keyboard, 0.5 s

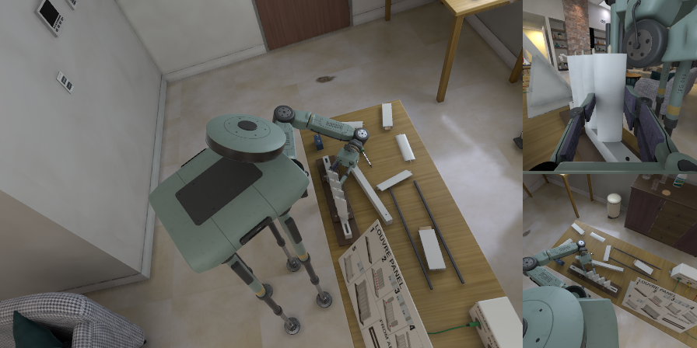R 1 1230 811, -55 0 -83, -83 0 55, 45. Base. Camera 2170, -21 79 58, 97 26 0

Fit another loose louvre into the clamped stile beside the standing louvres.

> z13
